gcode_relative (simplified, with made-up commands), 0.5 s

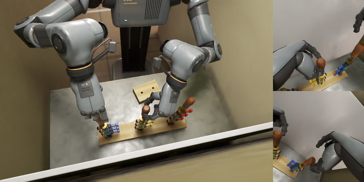R 603 -192 457, 0 -2 -100, 99 15 0, 36, tips 17 10 124, 27 82 126, 6 44 75, -13 40 66. L 597 -34 381, -8 -52 -85, -99 -2 11, 15, tips 14 -25 123, 25 -67 125, 6 -45 63, -14 -43 56. Camera 770 -117 949, -40 8 -91, 10 99 4

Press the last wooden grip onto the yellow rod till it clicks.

T1 G91 G1 X0.0 Y0.0 Z0.0 A0.0 B0.0 C0.0 S36.8
T2 G91 G1 X-3.9 Y8.4 Z27.6 A0.0 B0.0 C0.0 S34.7
T2 M100 (thumb) 2.0 14.4 0.3
T2 M100 (index) 1.3 -14.3 0.0
T2 M100 (middle) 0.0 2.2 8.7
T2 M100 (ring) 0.0 2.3 7.4
